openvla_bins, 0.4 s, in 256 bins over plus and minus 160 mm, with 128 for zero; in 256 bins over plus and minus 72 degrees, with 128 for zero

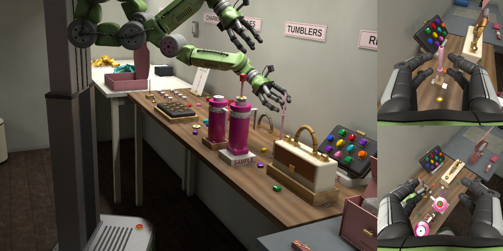R 218 -280 1332, 61 79 -5, -43 28 -86, 82, tips 19 -49 147, 18 49 147, -18 49 147, -18 -49 147. L 356 -80 1468, 59 69 -43, -71 20 -67, 28, tips 18 22 147, 18 -22 147, -18 -22 147, -18 22 147. Base. Camera 593, 3 -95 -32

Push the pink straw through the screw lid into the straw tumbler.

128 128 128 128 128 128 166 128 128 128 128 128 128 128 128 128 128 128 128 134 132 122 129 128 128 56 128 128 128 128 128 128 128 128 128 128 128 128 128 128 128
